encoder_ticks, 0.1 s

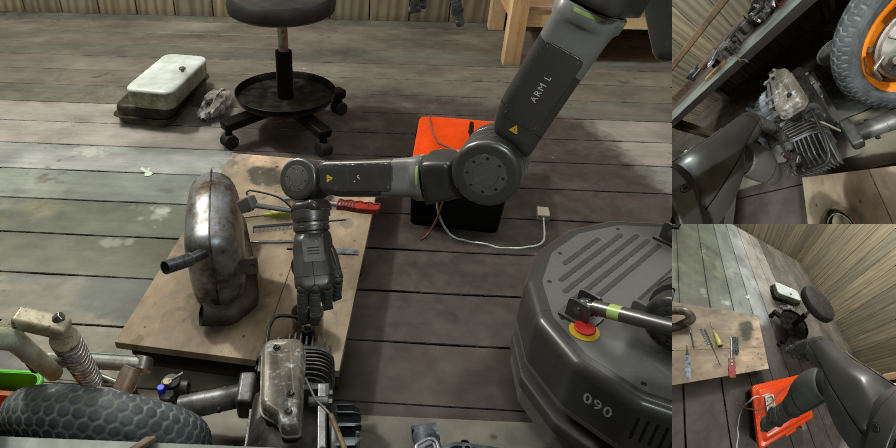R joints 115 19 -94 106 -132 85 -90, 604 5 603, 0 0 -100, 100 0 0, 96, tips 15 -12 123, 21 106 124, 4 106 125, -13 107 122, -28 104 102. L joints 41 12 23 60 -25 -96 123, 408 496 245, 0 0 -100, 84 -54 0, 12, tips 15 -33 124, 24 -60 125, 6 -60 125, -10 -40 66, -21 -39 59. Torso joints 18. Camera -199 960 965, 62 -53 -58, -65 -76 0
3362,2262,974,3249,550,3012,1027,96,15,-12,123,21,106,124,4,106,125,-13,107,122,-28,104,102,2511,2181,2306,2732,1763,957,3452,12,15,-33,124,24,-60,125,6,-60,125,-10,-40,66,-21,-39,59,18

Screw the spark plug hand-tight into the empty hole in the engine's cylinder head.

3362,2262,974,3248,550,3012,1027,96,15,-12,123,21,106,124,4,106,125,-13,107,122,-28,104,102,2513,2183,2304,2729,1763,960,3449,6,15,-37,124,24,-56,125,6,-55,125,-10,-40,66,-21,-39,60,18
